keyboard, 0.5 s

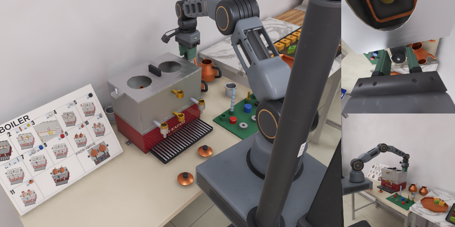R 44 591 1114, 1 100 0, -63 1 77, 39. Base. Camera 1604, -3 63 77, 100 5 0

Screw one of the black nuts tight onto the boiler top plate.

> q3 x39
